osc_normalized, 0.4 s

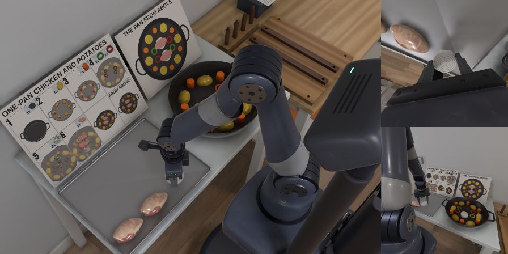R 358 155 925, 1 0 -100, 71 -71 0, 54. Base. Camera -67 578 2072, 36 -43 -83, -75 -66 1

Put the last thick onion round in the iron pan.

[0.004, -0.001, 0.033, 0.000, 0.000, 0.000, 0.06, 0.000, 0.000, 0.000]
